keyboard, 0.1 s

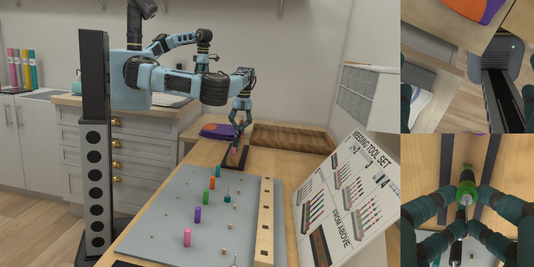R 191 322 1170, 0 100 0, 100 0 -8, 14, tips 19 -15 130, 19 15 130, -19 6 128, -19 -7 128. L 15 168 1510, 0 100 0, 21 0 -98, 112, tips 19 66 131, 19 -66 131, -19 -66 131, -19 66 131. Base. Camera 466, 2 29 96, 100 -6 0

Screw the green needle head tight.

R> a3 w2 e12 x14
